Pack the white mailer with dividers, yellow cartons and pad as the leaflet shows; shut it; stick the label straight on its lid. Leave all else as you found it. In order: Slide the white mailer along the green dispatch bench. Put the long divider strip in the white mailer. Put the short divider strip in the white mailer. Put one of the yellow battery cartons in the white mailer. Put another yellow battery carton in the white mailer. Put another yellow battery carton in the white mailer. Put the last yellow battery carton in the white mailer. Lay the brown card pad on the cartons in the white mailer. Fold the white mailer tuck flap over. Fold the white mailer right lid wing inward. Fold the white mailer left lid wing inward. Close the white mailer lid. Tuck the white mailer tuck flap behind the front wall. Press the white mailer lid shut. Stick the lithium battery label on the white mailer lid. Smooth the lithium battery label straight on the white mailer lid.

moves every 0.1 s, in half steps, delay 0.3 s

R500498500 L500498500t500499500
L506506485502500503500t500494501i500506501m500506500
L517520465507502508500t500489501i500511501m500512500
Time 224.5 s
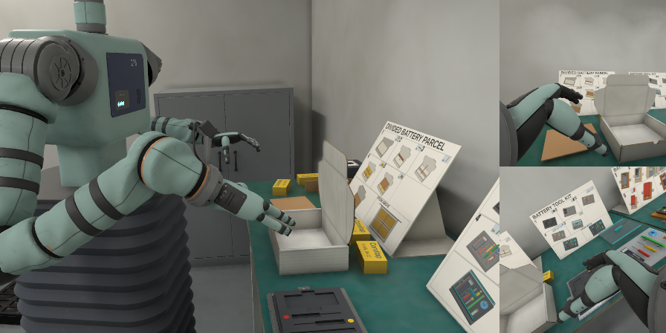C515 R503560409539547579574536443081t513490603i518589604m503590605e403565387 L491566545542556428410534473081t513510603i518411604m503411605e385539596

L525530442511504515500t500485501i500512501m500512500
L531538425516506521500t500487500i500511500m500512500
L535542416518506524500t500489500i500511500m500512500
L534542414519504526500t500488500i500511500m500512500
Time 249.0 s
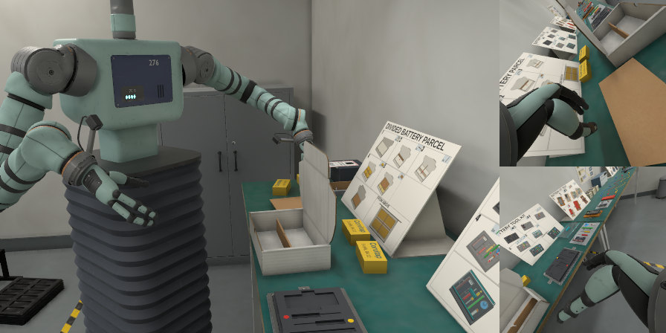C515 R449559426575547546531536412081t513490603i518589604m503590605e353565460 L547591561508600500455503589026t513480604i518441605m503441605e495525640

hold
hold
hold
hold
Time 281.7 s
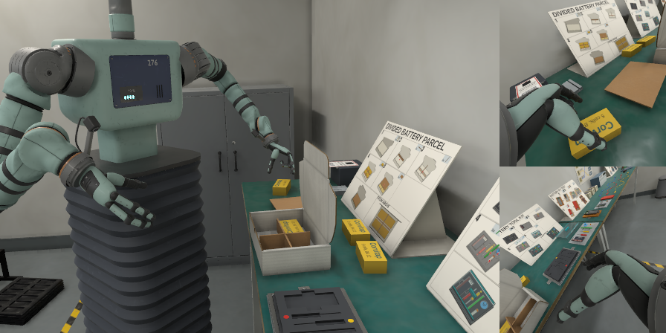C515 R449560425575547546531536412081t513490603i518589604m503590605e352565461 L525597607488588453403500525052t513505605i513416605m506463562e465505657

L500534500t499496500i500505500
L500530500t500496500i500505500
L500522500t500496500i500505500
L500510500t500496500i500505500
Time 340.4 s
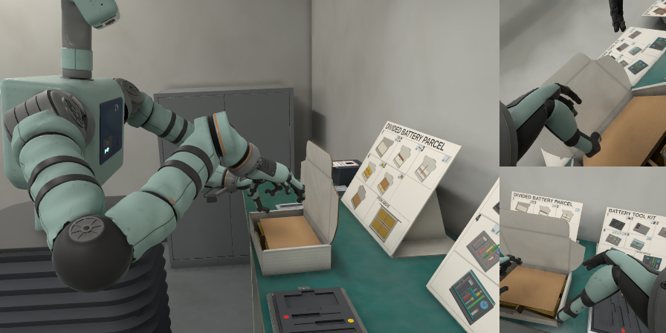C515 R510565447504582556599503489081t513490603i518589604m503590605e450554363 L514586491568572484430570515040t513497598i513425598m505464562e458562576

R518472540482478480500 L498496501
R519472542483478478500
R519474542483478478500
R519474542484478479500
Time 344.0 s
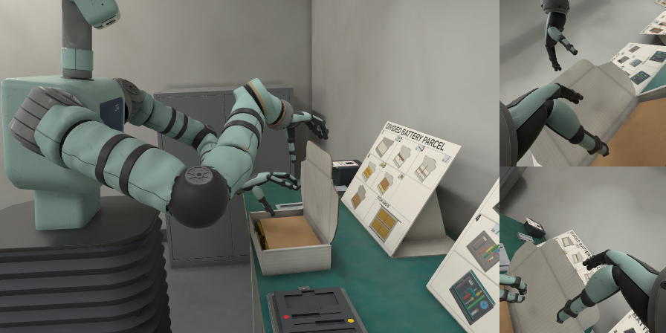C515 R531549480534591525573458554081t513490603i518589604m503590605e477547391 L517585493573564476439577520081t513510603i518412605m503411605e458559580

R497516499 L507498501
R496536497 L517496502
R492540498 L522496502e511486496
R486534499 L520498503e511486496
R477522497 L519498501
R471512498i500496502 L517498502
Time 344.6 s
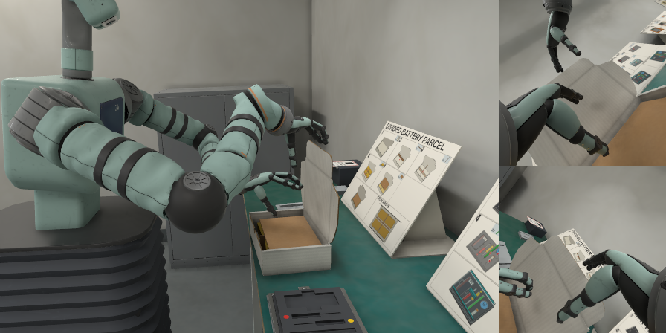C515 R531552479534591525573458554081t513490603i518589604m503590605e476550390 L519585493573564476439577520081t513510603i518412605m503411605e459558580

R467502498i500496501 L511496503
R466502496
R466506496i502495502 Lm498496500
R468510495 Lm497493500
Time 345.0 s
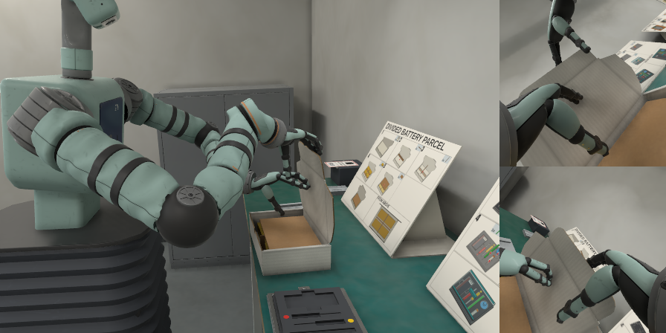C515 R527558479535590526573457554081t513490603i517592603m503590605e473554389 L524585493573564476439577520081t513510603i518412605m504412605e460556579

R470512496 Lm497492500
R470516496i502496502 Lm497491499
R473522497 Lm496490499
R476524498i502493503
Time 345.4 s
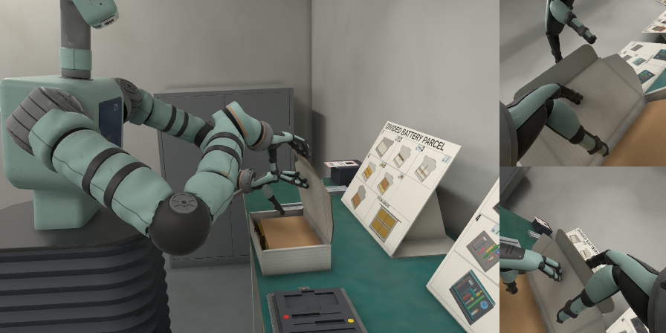C515 R520560478534590525573457554081t513490603i517590604m503590605e471556387 L524585493573563476440577520081t513510603i518412605m506416605e460556579

R479526500i502491503 Lm495489499
R484526500i502490504m501496501 Lm495488499
R491518500i502491503 Lm495488498
Ri501497501m501495501
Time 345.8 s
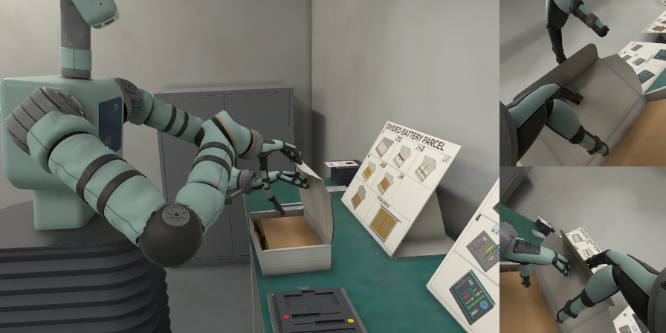C515 R515564477535590525573457553081t513490603i517593602m503592605e468560385 L524585493573563476440577520081t513510603i518412605m505415605e460556579

Ri499504499m501492502
Ri499506498m501490502
R496498500t500502501i499500500 L497496502t500493502i500503501m499497499
R495476498t500507501i499492500m501486501 L474496503t500486502i500508501m501507500
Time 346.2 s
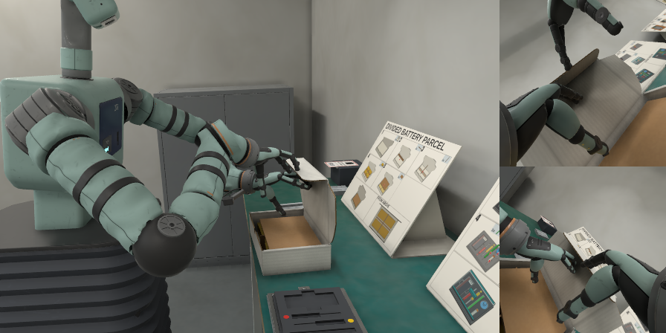C515 R513568477535590526573457554081t513490603i519583606m503595604e465563385 L524585493573564476439577520081t513510603i518412605m502410606e461556579

R495450496t500512501i499489500m501484501 L448496506498498501500t500483502i500512501m501513500e482512513
R498430485503504501500t500512501i500490500m500493501 L434486526497494504500t500487500e471506530
R504424470506510499500i500490499m500505500 L433472552498492508500t500491500m501511500e461494549
R529450454508514498500t500506499i500489500 L454462574496490509500t500490500i500505499m500512500e458470565
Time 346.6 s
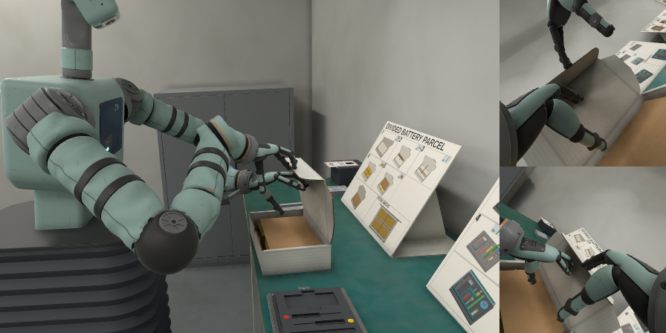C515 R512564477534590526572457554079t513492604i518582606m504586605e466562385 L521585494573564476439577520074t513502605i517418606m502412605e459557580

R556488441510514497500t500503498i500489500 L484460589496490509500t500493500i500508499m500512500e459446569
R569516436511516496500t500507499i500495500 L507460597495490512500i500509500m500511500e458428567
R570530437511516496500t500510500i500497500 L521464598495490512500i500504500m500505500e459420562
R568538441511516496500t500509500i500494499m500494501 L534472593495490512500i500505500m500503500e465424547
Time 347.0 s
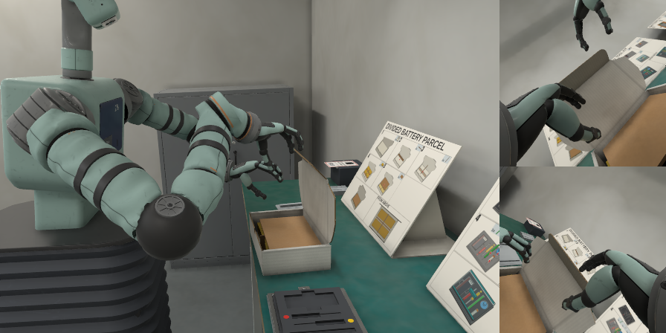C515 R516553471537589527576455547062t513504605i518571605m504586605e468554381 L510580504571567478434574515052t513490605i517426606m503426605e452555590

R566544442510516494500t499500500i500499500m500498500 L547478591495490512500t500497499i500502499e470432533
R564548443510516494500t500502500m500493500 L565488578493490513500t500499500i500502500e488450516
R562552447510514494500m500490500 L578502561493492513500i500501500e511472499
R562558458509514495500m500488500 L587516529495492512500e537498479
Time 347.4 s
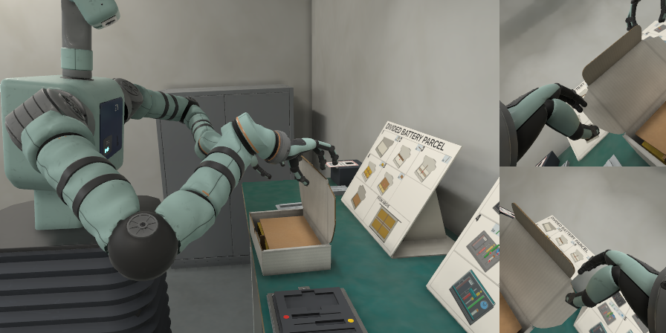C515 R533560455543585530579449532048t513514605i518562605m504586606e461558375 L515573528565574481426567506038t513485605i517434606m503436605e443538604

R556560473507512496500m500488500 L588524497496494509500e556516464
R536546498505508497500t500501500m500488500 L566522474498496505500
R513528523t500509498i500493499m500498499 L539516467500498504500
R499510523t502527493i499483496m500494499 L517506477
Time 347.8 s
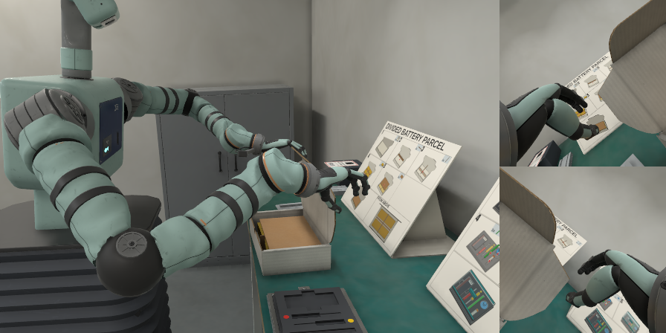C515 R548572445549581532580444520043t513514605i518564605m504575605e456564375 L533575538559579481420559499036t513485605i517436605m503436605e444531604

Rt500499500i500501500m500496500 L501500490
hold
hold
hold
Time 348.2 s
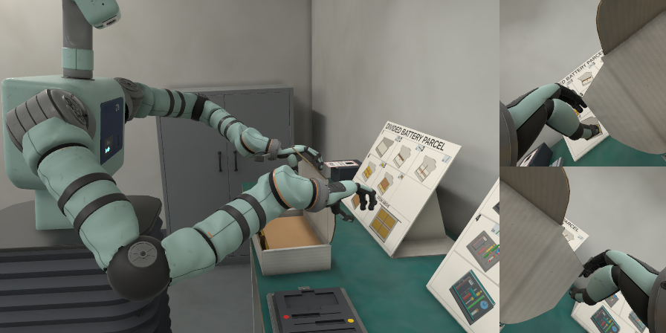C515 R552578448550580532580443517019t514529602i517553603m504567605e456569381 L542579534556580481418557497036t513485605i517436605m503436605e453535597

hold
R493496508 L497496490
R488496516 L493496483
R483498514 L487496485
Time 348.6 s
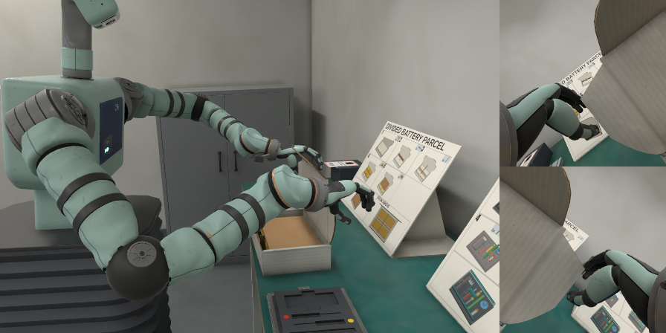C515 R552578448550580532580443517035t513516604i518563605m504564605e456570381 L541579533557580481418557497036t513485605i517436605m503436605e453535597

R481498506 L480498488
R477498504 L477498492
R476500502 L478500494
R476500502 L476502495
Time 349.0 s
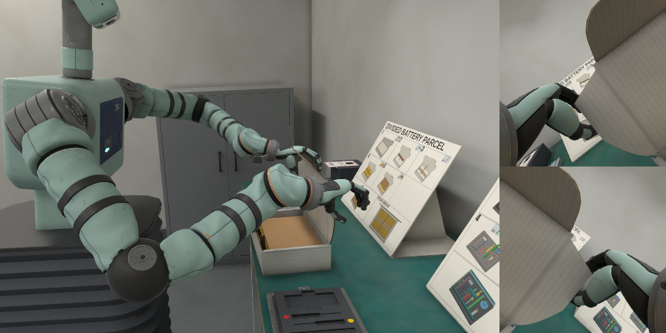C515 R550578450550580532580443517036t512515604i518563605m504564605e456571382 L540579531557580481418557497036t513485605i517436605m503436605e454536596

R477500504t503499500 L475502493500502500500t501501500
R473504506503498501500 L475504489498504501500
R469506510503494501500t505499501 L473506485496508500500t503501500
R468504513504488503500t506499501 L473506481494514501500t504502500e496496505
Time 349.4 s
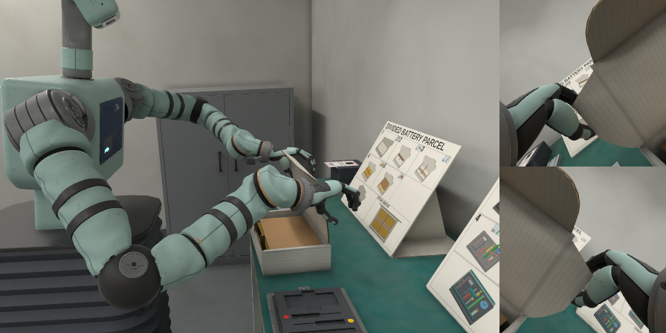C515 R544579450550580532580443517035t510516604i518563605m504564605e453573381 L535579529557580481418557498035t511484605i517436605m503436605e452537597

R470506517507482505500t507499501 L476506477493518504500
R475506521508476507500t507500500 L481504474491524505500t506502500
R480502521508472507500t506500500 L485500474489528504500t506501500
R482494517511470508500t505500500 L487494477487530505500t506501500
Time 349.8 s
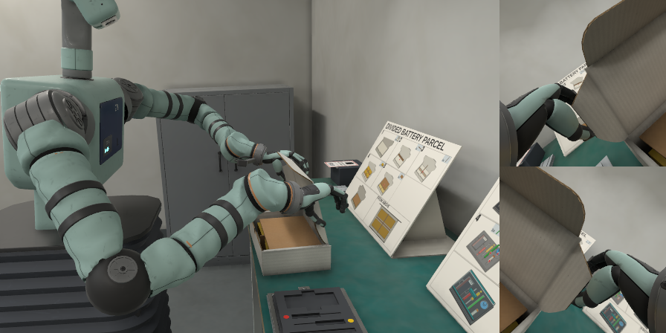C515 R538580453547580537580444522037t510514605i518563605m504564605e449573379 L530581526554580474417556503036t509484604i517436605m503436605e450537599

R482486517512468509500 L490488483487532505500t505500500
R481484515512466509500 L488486484487532505500
R481488515511466508500 L486488483487532505500
R480492514511472508500 L482494485489528504500
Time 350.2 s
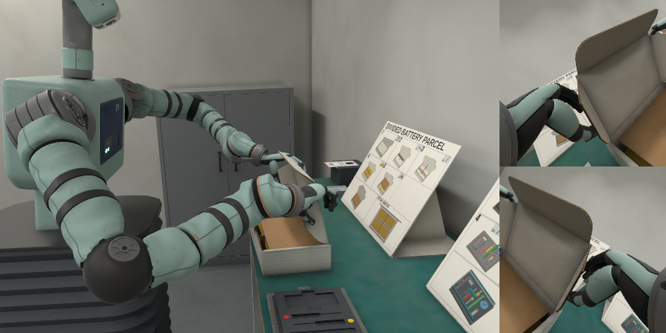C515 R534581457532579552576446535036t513515604i518563605m504564605e452565372 L527581520543579456417554517037t512486604i517436605m503436605e448535601

R479496507508480507500 L478500485490522503500t505499501
R473502501505486504500t503501500i500498500 L473506485495514503500
R466508501502492503500t502502500 L470510487497508502500t503498500m500501500
R463514503 L467512486t500493499i501505499m500503499
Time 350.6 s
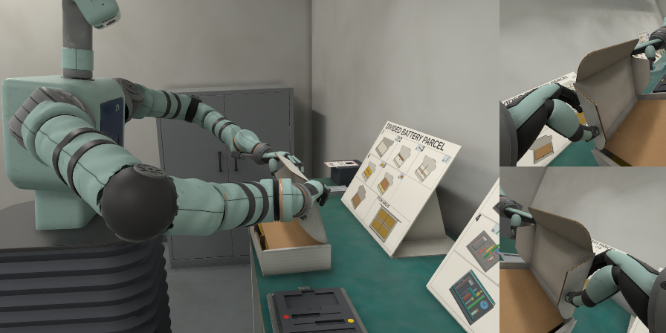C515 R530579461515576564570446548039t514513605i518565605m504564605e463540367 L523580517529576442421553530038t513486604i517435605m503436605e446536602

R464518502t502503500 L466514489t500488498i500509499m500504499
R466520501t502504500 L470518492t501486498i500510499m500504499
R470522501 L474522494t502490498i500508499
R475526500t501504499 L475526496t502495499
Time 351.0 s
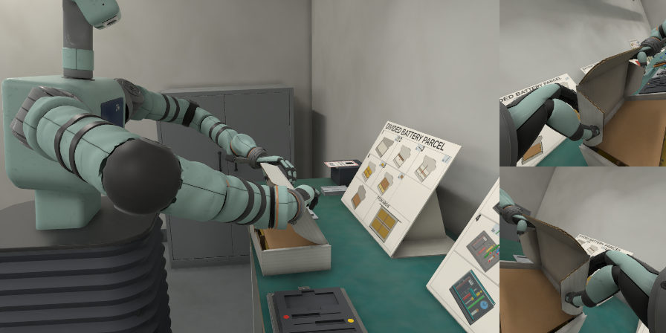C515 R524582461510575565568447550039t514513605i517564605m504564605e464532367 L517583515525575439422553533036t512485604i517435605m503438605e443540602

R478528501 L477530497t502500500i501504500
R479526500t502504499e497514502 L482530496t502502501i501503500m500501500
R484524500e502506503 L486530499t502503501i500501500m500501500
R491514500e502506503 L490520499
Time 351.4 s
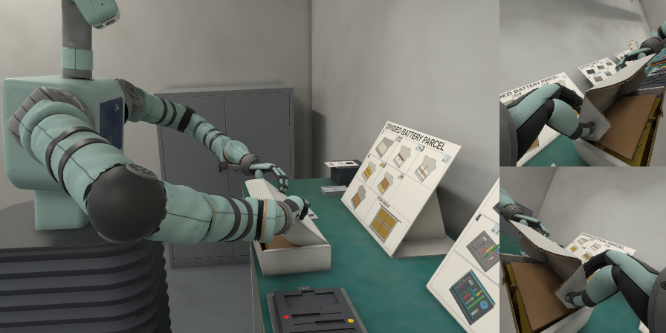C515 R518588460510575565568447551037t513514605i517563605m504564605e460539364 L512588514525575438422553533026t511478603i517438605m503440605e440545603

Rt503504500e502504503 Lt502501500m500501500
Re502500503 Lt502501500i500499500
Re502502503 L499502498t502501500
hold
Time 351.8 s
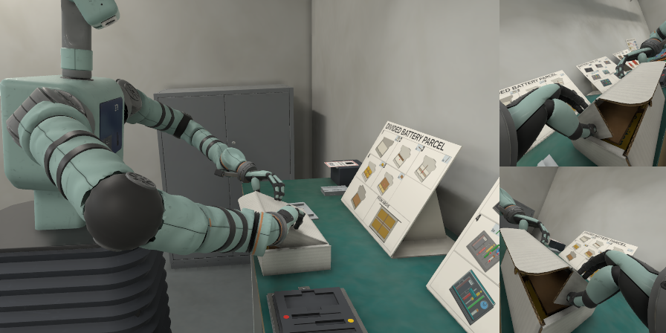C515 R516592460510575565568447551036t512514604i517563605m504564605e459542364 L510592514525575438423554534030t510481604i518439605m504438605e437550602

Rt503504500 Lt502501500
R500492500t503501500i500503500m500503500
R502470495t503499500i500504500m500504500
R499450494t503499500i500504500e492482486
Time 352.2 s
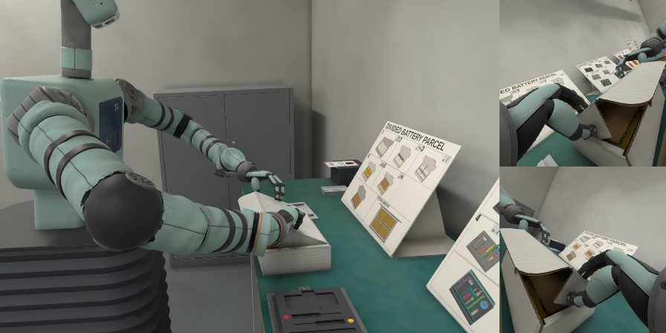C515 R516592460510575565568447551036t512515604i517563605m504564605e459542365 L510592514525575438423554534032t510482604i518438605m504438605e436551602

R492450507496502497500t503499500e464548488
R492460509494508497500e442602498
R493462504493514495500e446600510
R493464504493514495500e462578519
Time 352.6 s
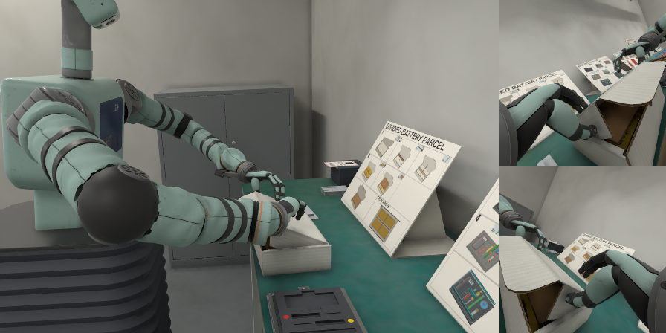C515 R516586459510576565568447551043t513512604i518567605m504567605e458539363 L510593514525575438422553534032t510483604i518438605m504438605e437551602

R487468519492516493500t505503500
R475472537486522492500t499500500
R466476549482528492500
R463480553482530492500t497499500
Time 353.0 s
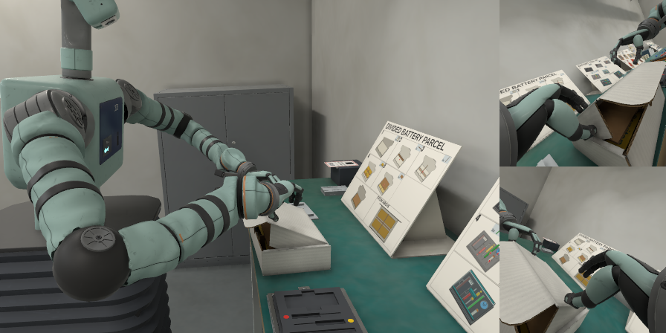C515 R515578461518579559570448549043t515512604i518567605m504568605e448558364 L510593514525575438422553534032t510483604i518438605m504437605e437551602

R462482554482528492500
R460484555480528493500
R458488556478528494500
R457492559477526497500
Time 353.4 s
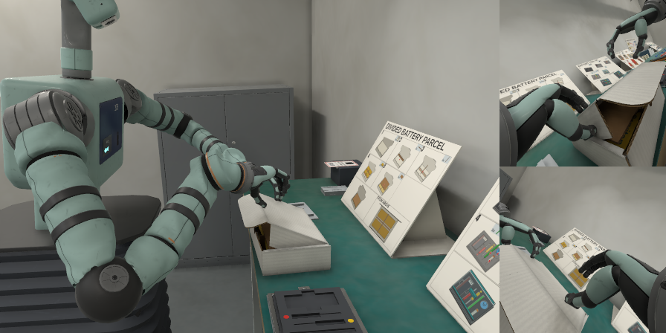C515 R508574471533584543577450540043t513512604i518567605m504568605e445577379 L510593514525575438422553534033t510483604i518438605m504437605e437551602

R464500550481522499500
R477514532487516498500
R490526515493508499500
R499530503
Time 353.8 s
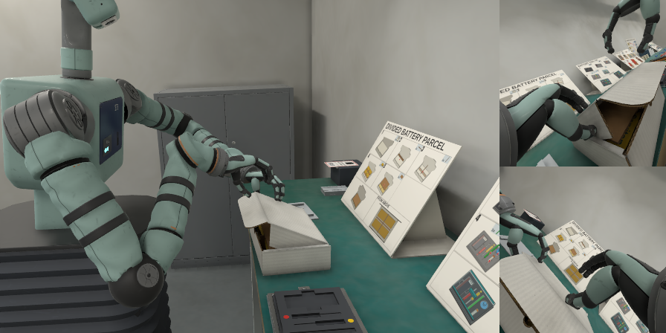C515 R500572483543588521582452531044t513511604i518567605m504568605e447588405 L510593514525575438422553534033t510483604i518438605m504437605e437551602

R503528498500500500500e503496480 L498490501
R506528499 L496468514
R506526499 L493452529503492498500
R509526500500500500500 L491450537509480495500t501502500i500498500m500498500e490438524
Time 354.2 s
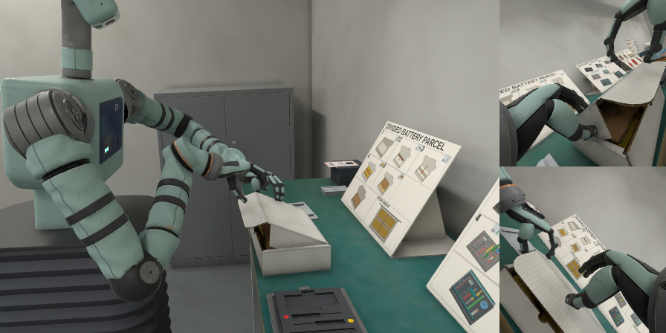C515 R498578487544588515584453528044t513511604i518567605m504568605e444591413 L510593514525575438422553534033t511483604i518438605m504437605e437550602

R516522500 L490458543511472496500e489436522
R521520500 L492468546513470495500
R523520501 L492476546514470497500
R522520499501500497500t500503500 L492480546514470497500
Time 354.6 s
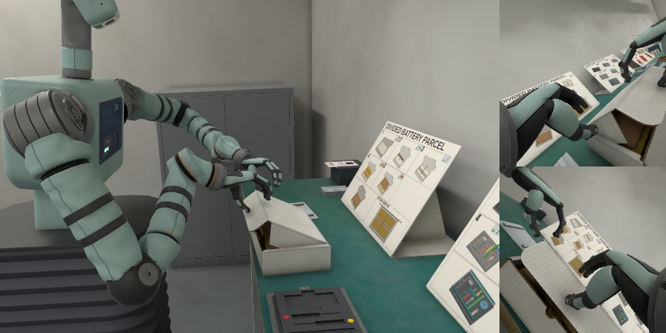C515 R501584487544588515584453528045t512510604i518567605m504568605e444590409 L509583521532577445420554528033t512484604i518437605m503438605e435540607

R517522497502500495500 L492482546514470497500
R506526499503500494500t499506500 L493482548515472498500
R498528497504500491500t499507500e493498479 L493482545513474499500
R491526496503500489500t499508500e490498478 L495484535509480500500
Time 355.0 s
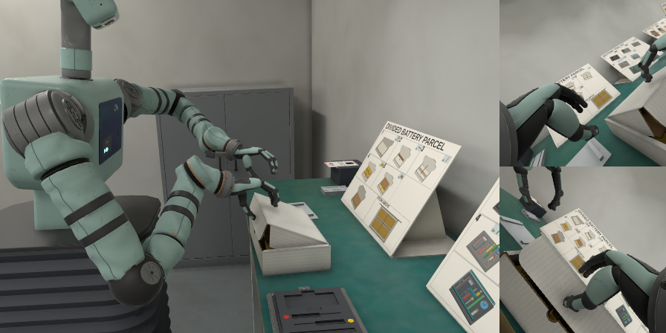C515 R505588487545588515584453528048t513507604i518567605m504568605e446589408 L508579531544580460417554516036t513485604i518436605m503437605e430531610

R489520497501500490500t499509500 L497488523507488501500
Rt499508500 L499494510504494500500
R499502498t499507500
R501500497502500499500
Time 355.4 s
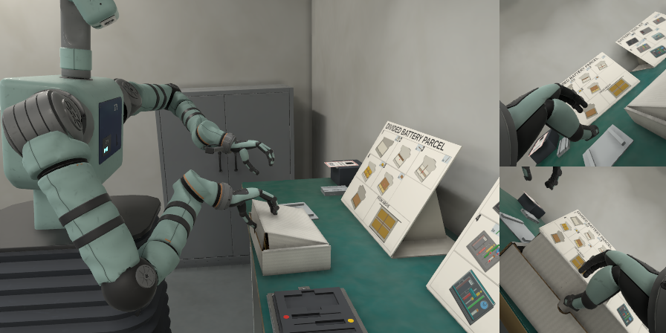C515 R504595487550585516580447527046t513509604i518567605m504568605e444589404 L506576542551583477415553504036t513485604i518436605m503437605e427526612

hold
hold
hold
hold
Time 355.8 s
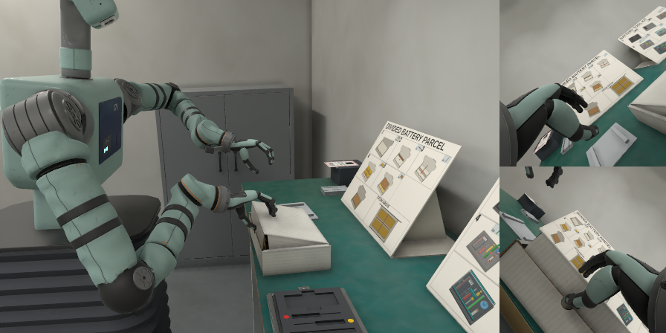C515 R503595487551584517580446527044t513511605i518567605m504568605e443589403 L506575543552583479415553503036t513485604i518436605m503437605e427525612

L500498496
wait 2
L499496498
hold
Rt498505499
R493498492
R482498485
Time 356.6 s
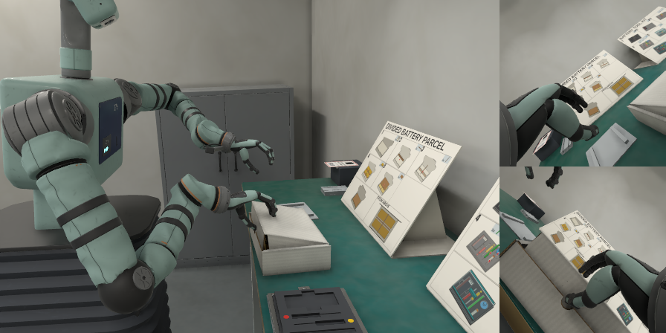C515 R503595487551584517580446527044t513511605i518567605m504568605e443589403 L506575543551583479415553503036t513485604i518436605m503437605e427526612

R478500481
R476504482500498500500t500498500
R481516487t501496501
R488524495i500497500m500497500
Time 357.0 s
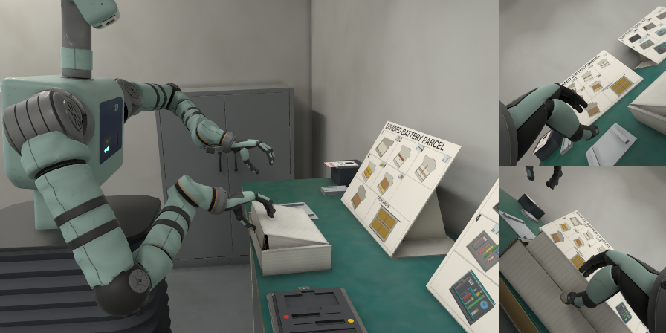C515 R501595485552584517580446526041t511515604i518569605m504569605e442590402 L507576543551583479415553503036t513485604i518436605m503437605e427526612

R494526497i500496500m500496499
R495524498t501499500
R496520497i500496500m499495499e500498496
R496516497e503498496
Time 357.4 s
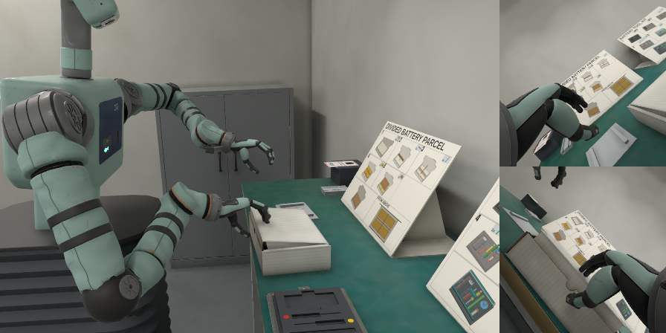C515 R498599483552584517579446527045t512512605i518569605m504570606e438590398 L506575543551583479415553503036t513485604i518436605m503437605e427526612

R496510497m500495500
Rm500495500
hold
hold
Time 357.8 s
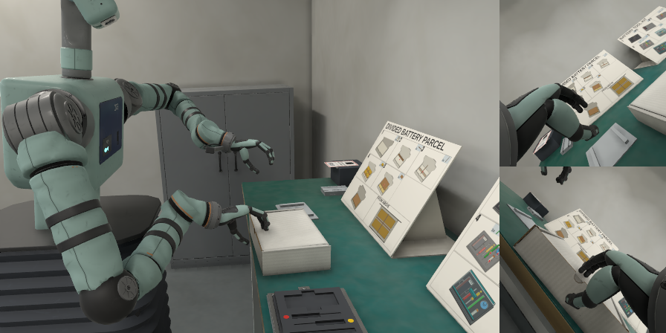C515 R498604483552584517579445527044t513512605i518567605m503569605e437590397 L507576543551583479415553503036t513485604i518436605m503437605e427526612

R495474491m500494499 L503500521499496498500t500498500i500501500
R493450479 L509504548500492496500t500494500i500504500m500502500
R497448449500496500500i500501500m501500500e505478449 L513506568501488493500t500498500i500501500m500501500e476484507
R503460416500494500500m500503501e505456407 L517508582501484490500t500501500e478484506
R506470400502492499500i500502500e494440391 L518508584503484489500
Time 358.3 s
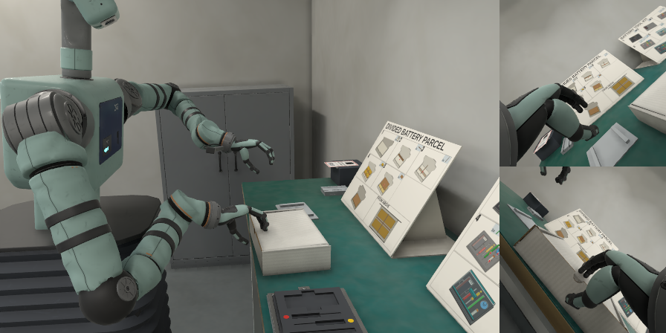C515 R498602482552584517579446527042t513512604i518566605m503566605e437590397 L507576545552583479416554502036t513485604i518436605m503437605e426525612

R507478395502492499500e484426387 L517508580502484492500
R506482396500494500500m500501500e477414394 L513506564502488495500
R503484395500494500500e469404400 L508502546502492495500
R503482395500494500500e462396411 L502500524
